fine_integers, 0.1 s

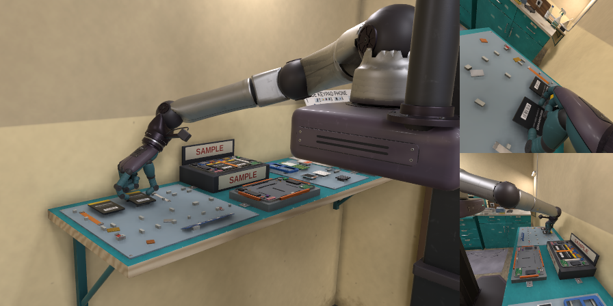R 633 144 11, 0 0 -100, 1 100 0, 31, tips 16 14 109, 16 78 108, 6 44 69, -10 40 61, -21 40 55. Base. Camera -255 677 355, 70 -68 -21, -69 -72 3
63338,14371,1139,107,31411,-1,3147,1561,1443,10903,1604,7829,10843,598,4350,6936,-961,3999,6128,-2075,3951,5542,0,0,0

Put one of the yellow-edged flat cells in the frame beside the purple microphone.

63300,14367,2266,106,31414,0,1654,1591,2266,10767,1699,7096,10653,598,4350,6639,-960,3999,5834,-2002,3998,5423,-5,8,0
